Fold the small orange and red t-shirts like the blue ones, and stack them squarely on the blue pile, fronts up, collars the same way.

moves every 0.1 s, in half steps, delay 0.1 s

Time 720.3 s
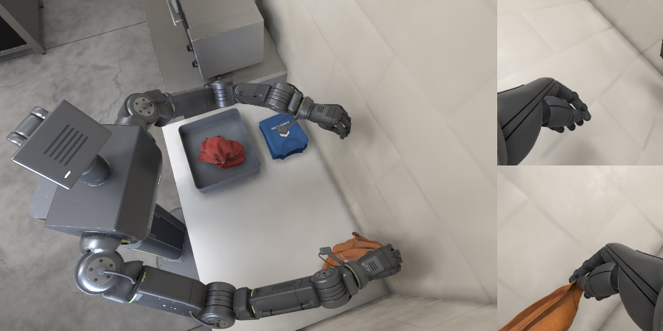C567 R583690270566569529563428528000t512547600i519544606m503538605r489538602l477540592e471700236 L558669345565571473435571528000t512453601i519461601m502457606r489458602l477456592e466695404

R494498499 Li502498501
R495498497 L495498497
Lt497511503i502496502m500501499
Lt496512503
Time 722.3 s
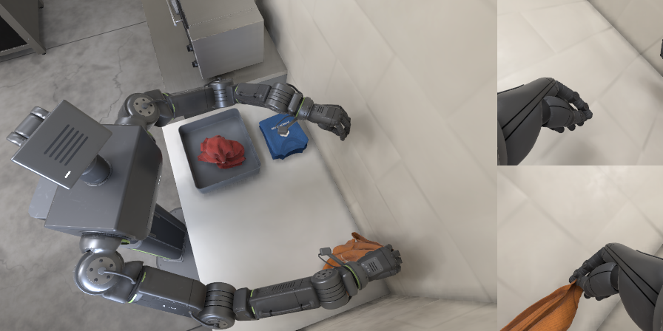C567 R583690269566569529563428528000t512547600i519544606m503538605r489538602l477540592e471700235 L558669344565571473435571528000t513455603i522459604m503458606r489458602l477456592e466695404

hold
hold
hold
hold
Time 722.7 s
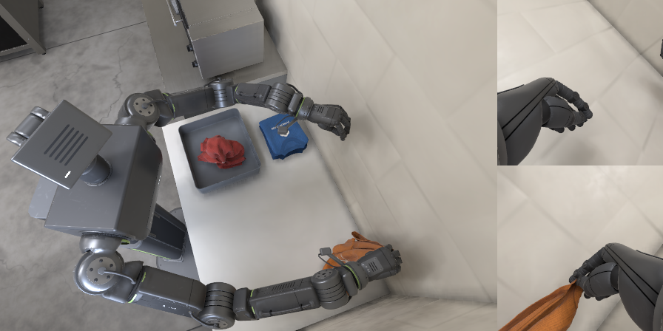C567 R583690269566569529563428528000t512547600i519544606m503538605r489538602l477540592e471700235 L558669344565571473435571528000t512457603i522459604m502459606r489458602l477456592e466695404

Li501499500
hold
hold
Lt496508502i500499500
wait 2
R484510496 L491512494500500502500t496508501i500502499m500498500r500499500l500499500
R473524493500500502500 L484526488501500504500t496515503i500493502m499491501r500492501l499492501
R456544487499498504500 L474546479502502507500t496526503i501482502m500480502r500483501l499483501
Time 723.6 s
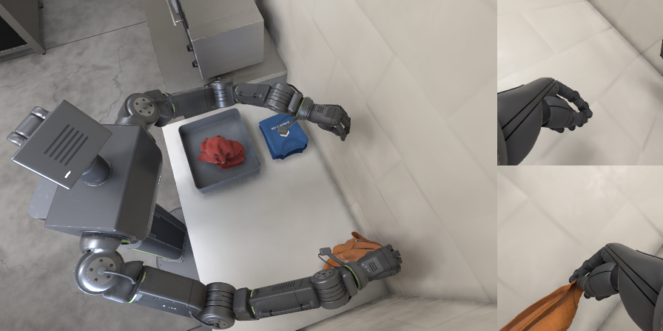C567 R583690269566569529563428528000t512547600i519544606m503538605r489538602l477540592e471700235 L558669344565571473435571528000t512458604i522459603m502459606r489458602l477456592e466695404

R445556482 L468558472504502507500t497528502i500476501m500477501r500481500l500480500
R437566478499498504500 L464570469506504510500t500519499i499481499m501485499r501487499l500485500
R435568480497498503500 L465572467505504512500t501510498i498490499m501491498r500489499l501489499
R435570480497498505500 L466572469505504512500t502505499i497496500
